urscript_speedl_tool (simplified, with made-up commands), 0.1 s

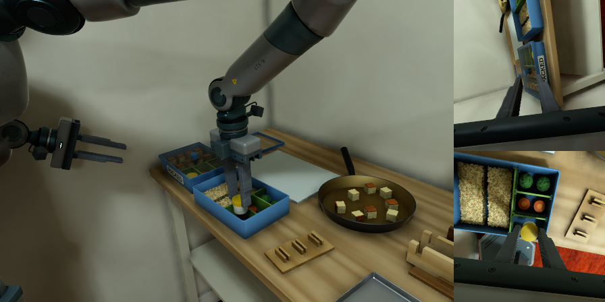R -8 424 667, 0 100 0, 61 0 -79, 38. L -339 355 840, 82 44 37, -39 89 -22, 30. Base. Camera 512, -4 41 91, 100 9 0

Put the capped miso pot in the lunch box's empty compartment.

right: speedl(in_tool([0.001, 0.001, 0.117, 0.00, 0.00, 0.00]), a=5)
right: rq_move(194)
left: speedl(in_tool([0.000, 0.000, 0.000, 0.00, 0.00, 0.00]), a=5)
left: rq_move(195)
set_base([0.000, 0.000, 0.00])
